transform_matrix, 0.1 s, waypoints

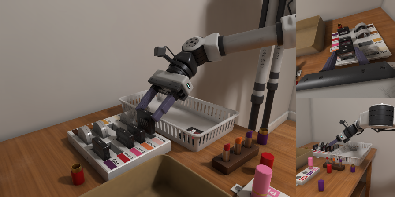R 874 -225 88, 80 -12 -59, -15 -99 0, 55. Camera 1246 111 316, -69 -63 -36, -66 75 -3
matrix: 0.580 -0.153 0.800 0.874 -0.091 -0.988 -0.123 -0.225 0.809 -0.001 -0.587 0.088; gripper: 0.055

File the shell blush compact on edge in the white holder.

matrix: 0.587 -0.147 0.796 0.874 -0.084 -0.989 -0.121 -0.225 0.805 0.004 -0.593 0.082; gripper: 0.050
